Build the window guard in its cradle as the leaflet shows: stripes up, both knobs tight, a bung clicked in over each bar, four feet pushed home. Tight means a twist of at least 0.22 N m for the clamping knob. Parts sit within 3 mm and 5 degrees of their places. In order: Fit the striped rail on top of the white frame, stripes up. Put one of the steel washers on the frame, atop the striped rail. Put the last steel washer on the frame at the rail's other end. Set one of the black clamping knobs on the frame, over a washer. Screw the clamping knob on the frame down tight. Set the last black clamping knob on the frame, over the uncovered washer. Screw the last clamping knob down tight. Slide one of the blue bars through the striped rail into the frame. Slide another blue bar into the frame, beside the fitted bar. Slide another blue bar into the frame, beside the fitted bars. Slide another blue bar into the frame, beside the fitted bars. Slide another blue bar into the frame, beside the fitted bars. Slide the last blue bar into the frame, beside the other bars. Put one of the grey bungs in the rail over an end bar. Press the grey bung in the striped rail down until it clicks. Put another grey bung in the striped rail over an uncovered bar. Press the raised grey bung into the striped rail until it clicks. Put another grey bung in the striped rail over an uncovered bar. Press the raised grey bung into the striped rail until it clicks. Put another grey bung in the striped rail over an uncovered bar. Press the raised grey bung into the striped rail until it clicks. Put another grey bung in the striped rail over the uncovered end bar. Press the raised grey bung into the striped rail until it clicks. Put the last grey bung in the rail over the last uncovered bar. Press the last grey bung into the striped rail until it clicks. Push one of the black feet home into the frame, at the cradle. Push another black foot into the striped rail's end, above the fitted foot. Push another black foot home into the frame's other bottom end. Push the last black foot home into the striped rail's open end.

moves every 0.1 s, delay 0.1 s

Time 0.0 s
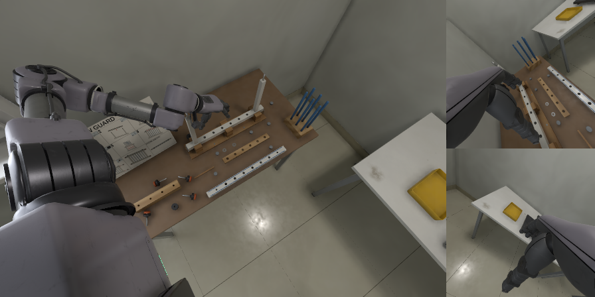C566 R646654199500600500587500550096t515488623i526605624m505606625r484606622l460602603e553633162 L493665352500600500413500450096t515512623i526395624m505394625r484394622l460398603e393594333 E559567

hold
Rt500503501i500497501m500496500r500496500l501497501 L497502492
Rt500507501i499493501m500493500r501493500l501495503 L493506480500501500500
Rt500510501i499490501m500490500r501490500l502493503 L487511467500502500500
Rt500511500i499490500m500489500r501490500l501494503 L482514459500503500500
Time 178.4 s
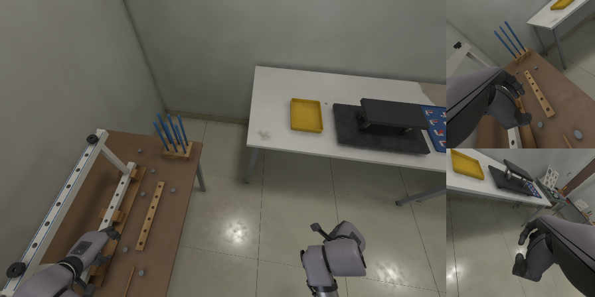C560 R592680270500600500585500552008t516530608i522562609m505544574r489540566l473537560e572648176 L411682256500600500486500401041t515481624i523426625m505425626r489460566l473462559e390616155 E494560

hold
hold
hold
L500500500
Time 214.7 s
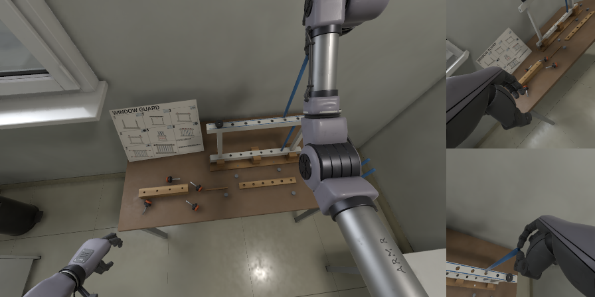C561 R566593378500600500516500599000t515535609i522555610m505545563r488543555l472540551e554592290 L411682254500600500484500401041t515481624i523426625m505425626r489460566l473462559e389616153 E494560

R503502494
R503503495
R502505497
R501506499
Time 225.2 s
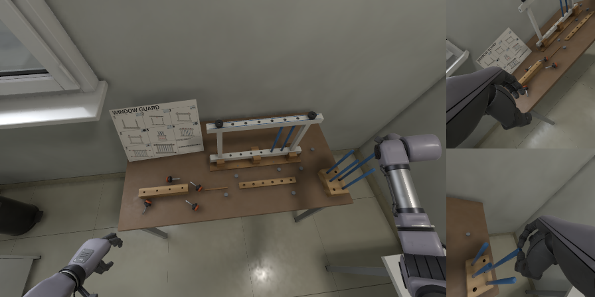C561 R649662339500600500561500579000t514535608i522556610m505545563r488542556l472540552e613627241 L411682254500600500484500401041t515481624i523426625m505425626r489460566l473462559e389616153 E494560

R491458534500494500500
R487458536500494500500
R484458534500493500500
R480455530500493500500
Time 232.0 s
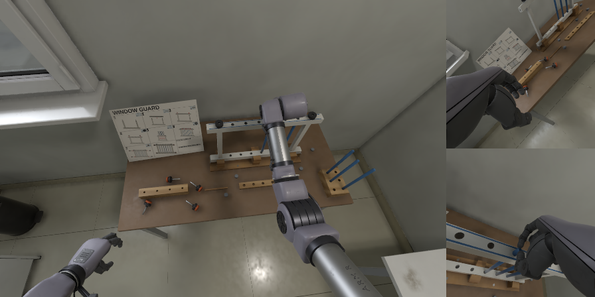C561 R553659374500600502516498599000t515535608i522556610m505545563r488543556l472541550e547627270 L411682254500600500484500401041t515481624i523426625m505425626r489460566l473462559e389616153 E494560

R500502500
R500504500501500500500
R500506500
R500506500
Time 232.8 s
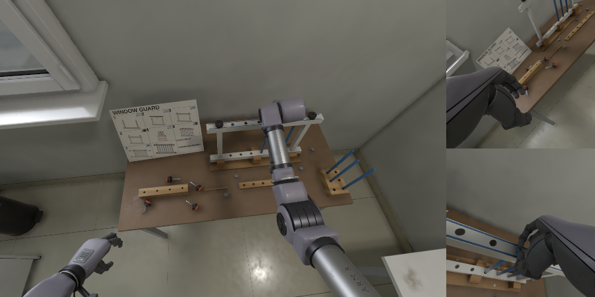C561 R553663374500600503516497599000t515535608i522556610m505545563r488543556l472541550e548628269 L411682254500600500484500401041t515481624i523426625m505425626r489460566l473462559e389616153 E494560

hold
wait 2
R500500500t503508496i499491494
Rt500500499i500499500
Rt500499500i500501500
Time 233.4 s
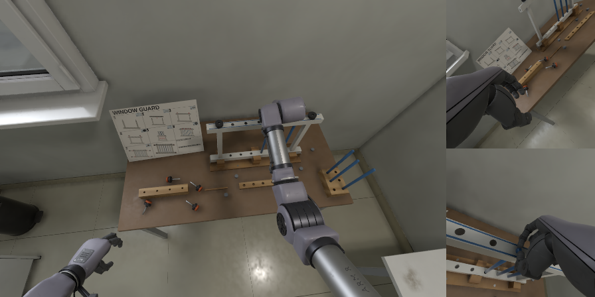C561 R553663374500600503516497599000t515535608i522556610m505545563r488543556l472541550e548628269 L411682254500600500484500401041t515481624i523426625m505425626r489460566l473462559e389616153 E494560

R500500500500500501500t500499500
Rt500498500i500503500m500500501r500499501l500499501
Rt500495500i500506500m500499505r500498505l500499504
Rt501497500m500500506r500497506l500499504
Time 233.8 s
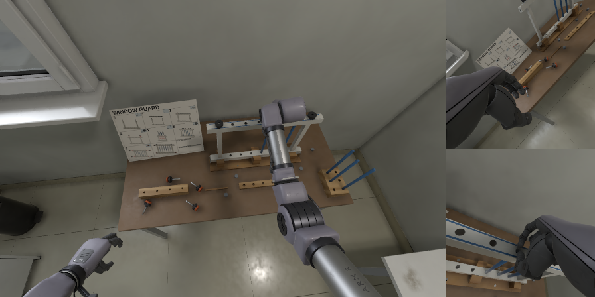C561 R553663374499600503516497599005t515532608i522560610m505544566r488542559l472540553e548628269 L411682254500600500484500401041t515481624i523426625m505425626r489460566l473462559e389616153 E494560

Rm500500506r500498507l500499504
Ri500501500m500500506r500499505l500499504
Rm500499505r500500504l500499504
R500494500l500499504
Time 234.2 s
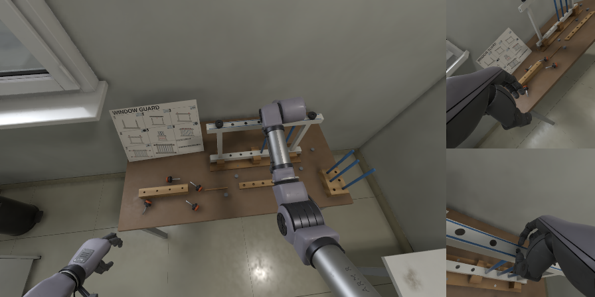C561 R553663374499600503516497599007t516531608i522562610m505544572r489540565l473539557e548628269 L411682254500600500484500401041t515481624i523426625m505425626r489460566l473462559e389616153 E494560

R500483500
R500475501m500500501
R500476501
R500483500
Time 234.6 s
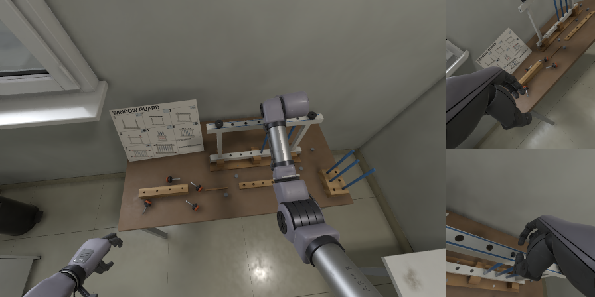C561 R553655374499600503516497599007t516531608i522562610m505544574r489540566l473538560e548627270 L411682254500600500484500401041t515481624i523426625m505425626r489460566l473462559e389616153 E494560

R500492499
hold
hold
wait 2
R512501495500502500500t500499500i500501500
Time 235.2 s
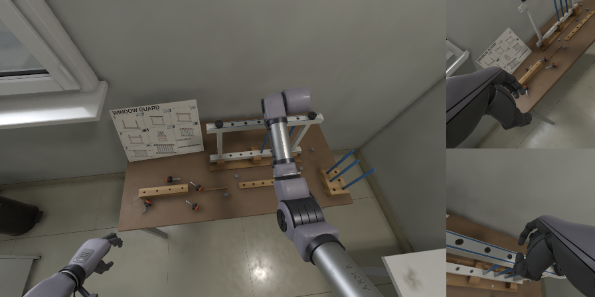C561 R553653374499600503516497599007t516531608i522562610m505544574r489540566l473538560e547626271 L411682254500600500484500401041t515481624i523426625m505425626r489460566l473462559e389616153 E494560

R525503488500504500500
R539505481500505499500
R545506478500506500500
R548507478499507500500
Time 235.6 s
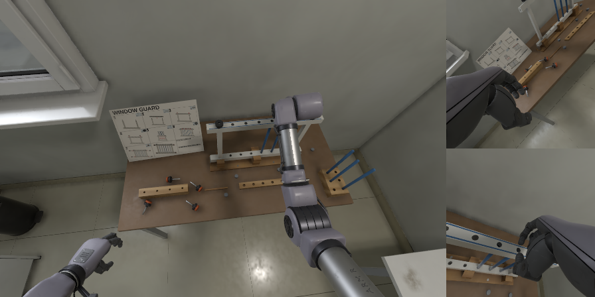C561 R569655366499600503524497597008t516530608i522563610m505544574r489540566l473538560e556632266 L411682254500600500484500401041t515481624i523426625m505425626r489460566l473462559e389616153 E494560

R548508478499507500500
R549509477499507500500
R548510477499507500500
R548511477499507500500
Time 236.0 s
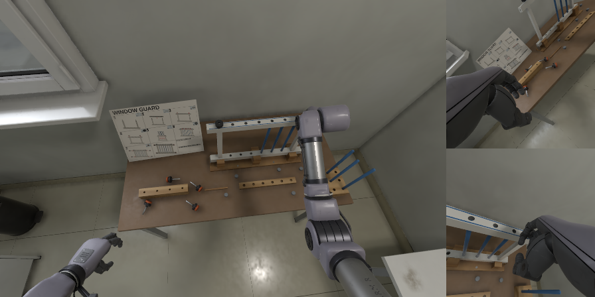C561 R589658357500600502533498594008t516530608i522563610m505544574r489540566l473538560e571638258 L411682254500600500484500401041t515481624i523426625m505425626r489460566l473462559e389616153 E494560

R547512478500507500500
R548513476500507500500
R547511476499507500500
R547509476499507500500
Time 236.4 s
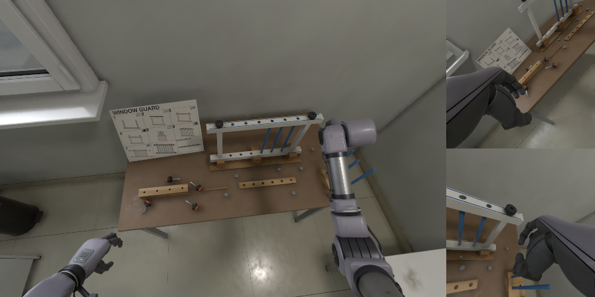C561 R608663347500600501542499591008t516530608i522563610m505544574r489540566l473538560e587640248 L411682254500600500484500401041t515481624i523426625m505425626r489460566l473462559e389616153 E494560

R548509476499508500500
R548508475500508500500
R547507476500508500500
R548507476499508500500
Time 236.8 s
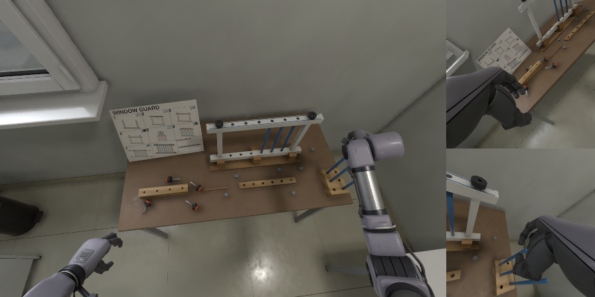C561 R625666338500600501551499586008t516530608i522563610m505544574r489540566l473538560e604636236 L411682254500600500484500401041t515481624i523426625m505425626r489460566l473462559e389616153 E494560

R547507477499508500500
R546507478500508500500
R544507479500507500500
R535506483500506500500
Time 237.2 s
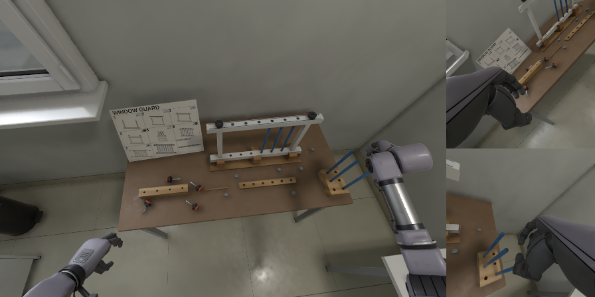C561 R646669327500600500561500579008t516530608i522563610m505544574r489540566l473538560e618629227 L411682254500600500484500401041t515481624i523426625m505425626r489460566l473462559e389616153 E494560

R524504489500504499500
R511503495
hold
R500500500
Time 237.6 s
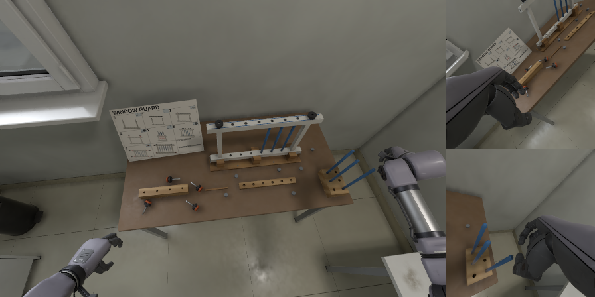C561 R650670325501600500563499578008t516530608i522563610m505544574r489540566l473538560e621626225 L411682254500600500484500401041t515481624i523426625m505425626r489460566l473462559e389616153 E494560

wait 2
R501509499
R502517499499500501500
R501522499
R500519500500500500500
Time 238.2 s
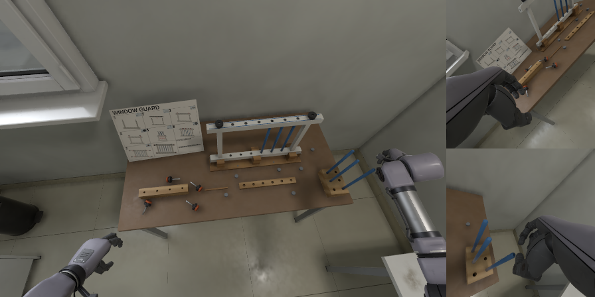C561 R651675325500600499563501578008t516530608i522563610m505544574r489540566l473538560e619628225 L411682254500600500484500401041t515481624i523426625m505425626r489460566l473462559e389616153 E494560

R500514500
R500510500
R500505500
hold
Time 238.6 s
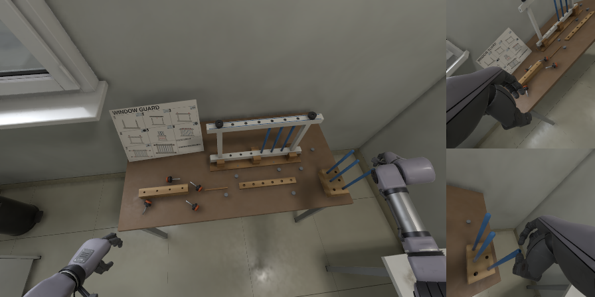C561 R651680325500600500563500578008t516530608i522563610m505544574r489540566l473538560e617630226 L411682254500600500484500401041t515481624i523426625m505425626r489460566l473462559e389616153 E494560

hold
Rt500502500i500498500
Rt500505500i500495499
Ri500495500
Ri500495500
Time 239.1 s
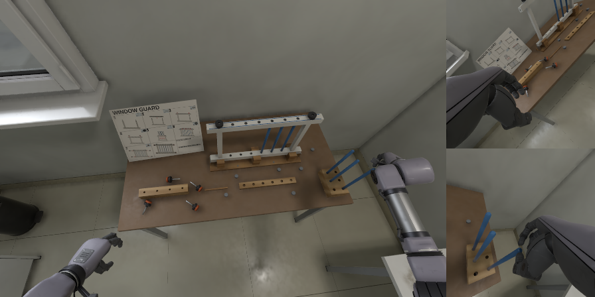C561 R651680325500600500563500578004t516533608i522560609m505544574r489540566l473538560e617630225 L411682254500600500484500401041t515481624i523426625m505425626r489460566l473462559e389616153 E494560

Rt500502500i500495500
Rt501501499i500497498
R500500500t501508495i499492494m500500497r500500498l500500498
Rt502514492i499488491r500500497
Rt502515492i499488492m500500497l500500497
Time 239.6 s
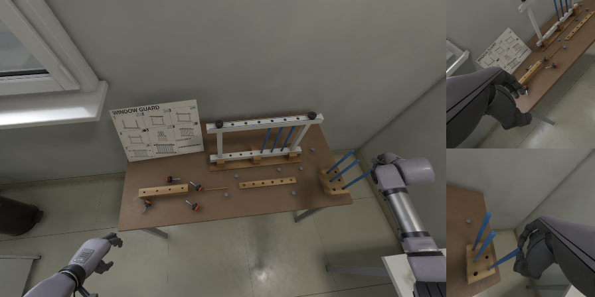C561 R651680325500600500563500578000t515535608i522556609m505544572r489540564l473538558e617630225 L411682254500600500484500401041t515481624i523426625m505425626r489460566l473462559e389616153 E494560

Rt503516492i499486491m500500497r500500497
Rm500500497r500500497l500500498
Ri499485491m500500497l500500498
Rm500500497r500500497l500500498
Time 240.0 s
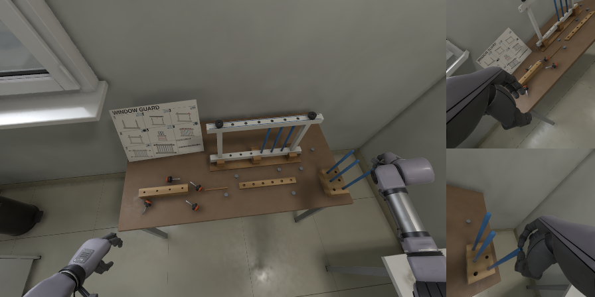C561 R651680325500600500563500578000t514536608i522556609m505544568r489540561l473538556e617630226 L411682254500600500484500401041t515481624i523426625m505425626r489460566l473462559e389616153 E494560

R500498500
R500487500m500500497r500501497l500501498
R500475500
R501466501t505516491m500500497r500501498l500501498
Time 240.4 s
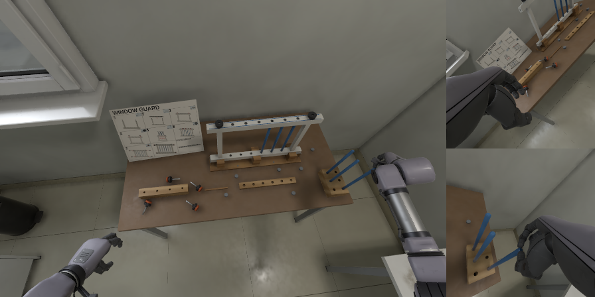C561 R651675325500600500563500578000t514536608i522556609m505544565r488541557l473539553e619628225 L411682254500600500484500401041t515481624i523426625m505425626r489460566l473462559e389616153 E494560

R498463499
R487463493500497500500
R474464488500494500500t504516491m500501499r500501499l500501498
R461467487499492501500
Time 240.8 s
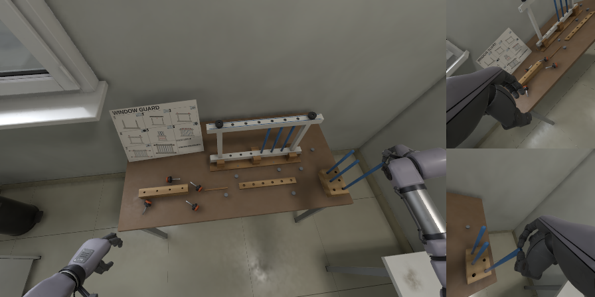C561 R646660323501600500560499580000t515536608i522556610m505544563r488542556l472539552e628618220 L411682254500600500484500401041t515481624i523426625m505425626r489460566l473462559e389616153 E494560

R454468491499491501500
R454466502499491501500
R458462513500492501500
R463458523500493501500
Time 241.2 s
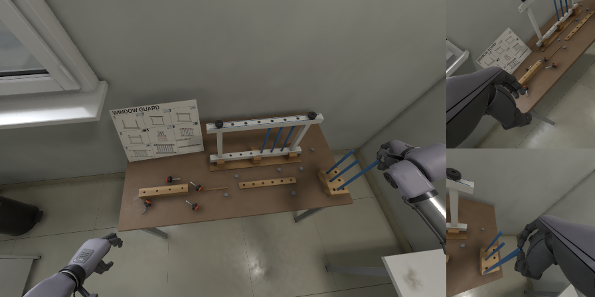C561 R630648322501600500552500586000t514536608i522556610m505545563r488543556l472540551e629617222 L411683254500600500484500401041t515481624i523426625m505425626r489460566l473462559e389616153 E494560

R467457527500493500500
R471458530500493500500
R472457531499494500500
R470456532499494500500
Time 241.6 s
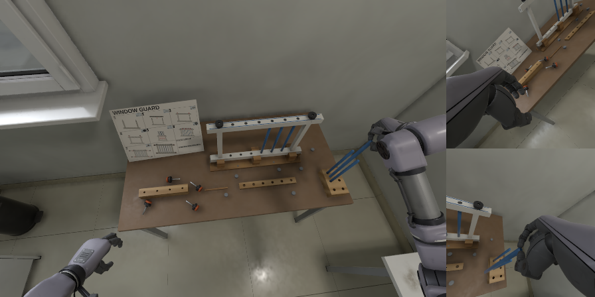C561 R616629334500600500542500591000t514536608i522556610m505545563r488543556l472540551e611627244 L411682254500600500484500401041t515481624i523426625m505425626r489460566l473462559e389616153 E494560

R469458531500494500500
R468460529500494500500
R467460528500495500500
R465460528500495499500
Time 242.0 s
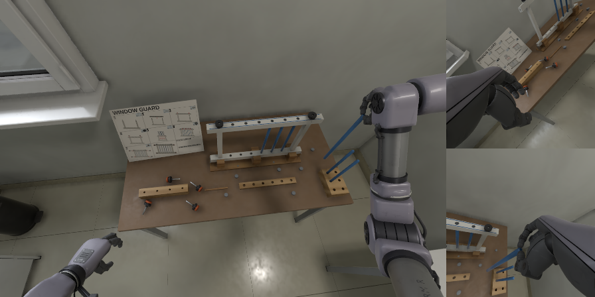C561 R605614345499600500535500594000t514536608i522556610m505545563r488543556l472540551e590622268 L411682254500600500484500401041t515481624i523426625m505425626r489460566l473462559e389616153 E494560

R463462527500495499500
R461464525500496500500
R459466524500496500500
R457468522500496499500
